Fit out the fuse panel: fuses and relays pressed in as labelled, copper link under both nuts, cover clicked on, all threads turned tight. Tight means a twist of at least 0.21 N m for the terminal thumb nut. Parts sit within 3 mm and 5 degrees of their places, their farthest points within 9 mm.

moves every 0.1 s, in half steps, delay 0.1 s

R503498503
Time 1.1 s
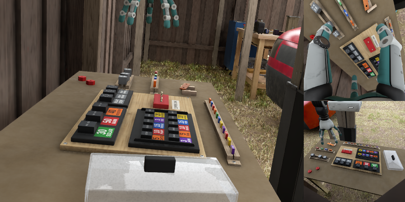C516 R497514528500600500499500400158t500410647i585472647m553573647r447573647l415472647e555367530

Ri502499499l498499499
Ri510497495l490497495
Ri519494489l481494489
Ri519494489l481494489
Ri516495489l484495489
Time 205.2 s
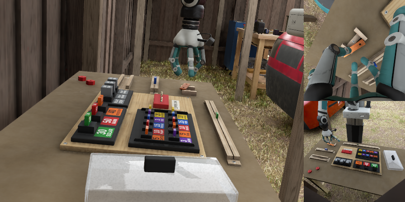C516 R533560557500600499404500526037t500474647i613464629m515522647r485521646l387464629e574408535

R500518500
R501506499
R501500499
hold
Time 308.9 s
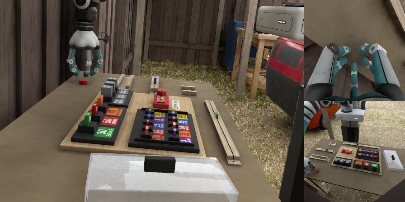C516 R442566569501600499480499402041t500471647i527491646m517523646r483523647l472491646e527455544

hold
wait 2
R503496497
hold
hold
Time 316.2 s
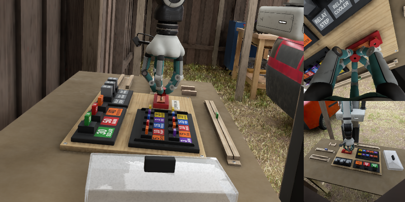C516 R510559492500600500600500503023t500481647i520494647m512516646r490516647l483495646e553404504

R501504501
hold
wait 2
R503500503
hold
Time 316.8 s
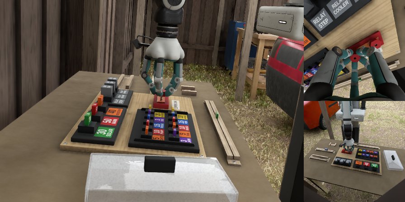C516 R510559492500600500600500503023t500481647i520494647m512516646r490516647l483495646e552405503

hold
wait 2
Rt501513494i480505489r510485491l516504491
R501498504
hold
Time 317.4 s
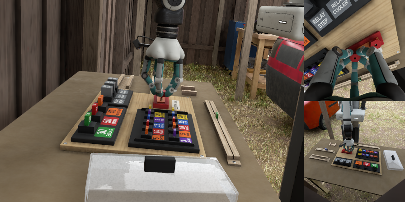C516 R510560492500600500600500503023t500481647i520494647m512516646r489515647l483494646e552405504

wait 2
R503500500
R503504500
hold
R501502501
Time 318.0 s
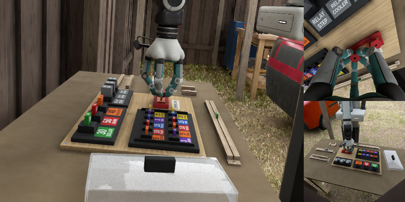C516 R510560492500600500600500503023t500481647i520494647m512516646r489515647l483494646e552405503

R501504501
R503504503t501513493i480504488r511486490
R503504503
R503504503
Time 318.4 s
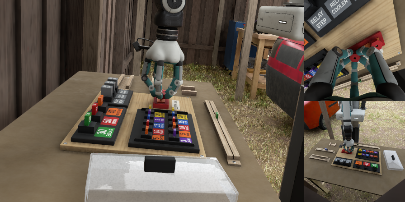C516 R510561492500600500600500503023t500481647i520494647m512516646r489515647l483494646e551406503

R503504503
R503504503
hold
hold
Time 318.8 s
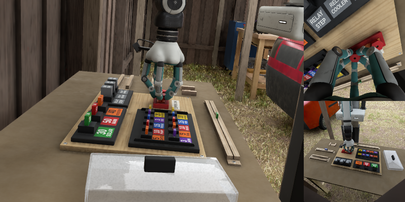C516 R510562492500600500600500503023t500481647i520494646m512516646r489515646l483494646e550406503

R503504503500544500500
R503504503500588500500
R503504503500606500500
R503504503500608500500
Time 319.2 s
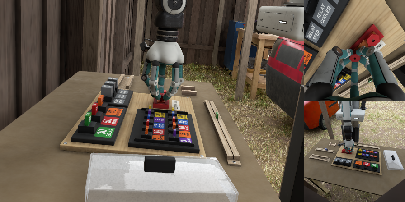C516 R510562492499600500589500455023t500481647i520494646m512516646r489516646l483494646e551406503

R504504501500610500500t501513493r510486491
R504504501499610499500
R504504501499610499500
R504502501500610500500
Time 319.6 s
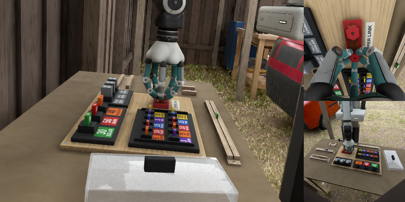C516 R510562492500600500530500405023t500480647i520493646m512516646r489515646l483494646e550407503

R504502501500610500500
R503504500499610499500t501513493m490485490
R503502500499610499500t501514493
R503502500500610500500t501514493
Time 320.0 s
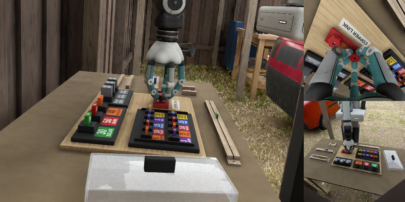C516 R510562492500600500453500412023t500480647i520493646m512515646r489515646l482494646e550407503

R503502500500608500500t501514493
R503502500499608501500t501514493r510487491
R503502500499610501500t501514493l516504490
R500502500499610501500t501514493r510487492
